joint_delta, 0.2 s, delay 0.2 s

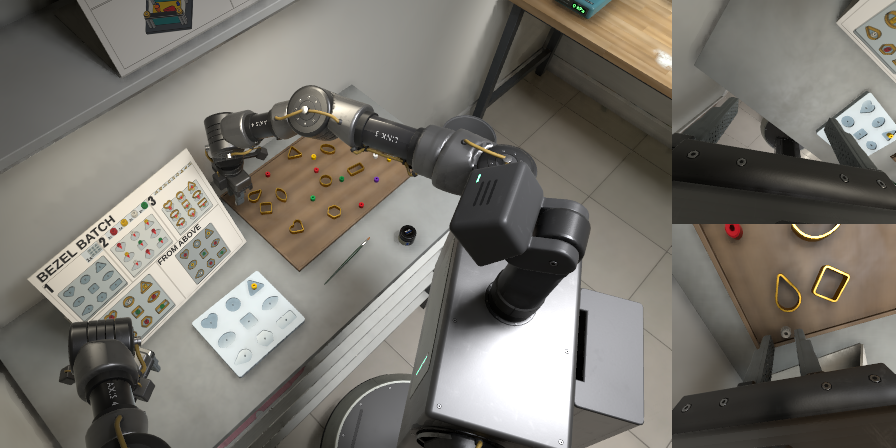R joints 83 21 -130 41 -53 25 66, 649 -374 43, 0 0 -100, -83 56 0, 27. L joints 100 17 -117 78 -68 14 151, 603 193 190, 0 0 -100, 0 -100 0, 110. Torso joints 865. Base. Camera 223 358 1267, 11 -51 -86, -96 -27 4

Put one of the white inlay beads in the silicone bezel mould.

R492500503501505491504500 B500500500
